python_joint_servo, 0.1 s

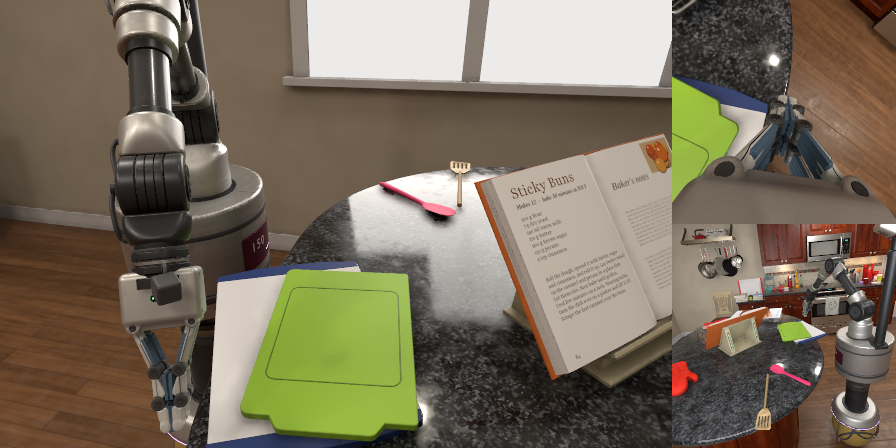R joints 64 39 96 -2 15 3, 303 -574 77, 21 -46 -87, -91 -41 0, 0. Torso joints 85. Camera 577 -896 503, -22 86 -45, 97 24 -1
arm.servo_j([1.123, 0.682, 1.683, -0.044, 0.253, 0.060])
arm.gripper.move(0.000)
torso.move(0.085)

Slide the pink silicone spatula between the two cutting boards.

arm.servo_j([1.119, 0.709, 1.685, -0.059, 0.224, 0.077])
